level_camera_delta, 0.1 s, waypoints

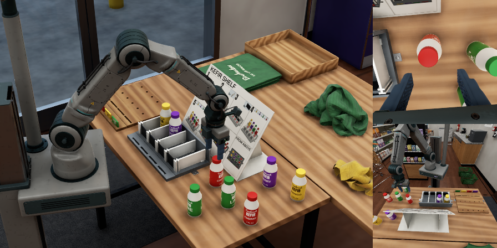R 95 1280 1647, 0 100 0, 52 0 -85, 62. Base. Camera 1438, 0 58 82, 100 0 0

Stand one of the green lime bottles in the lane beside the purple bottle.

R535510431500500500500 B500500500
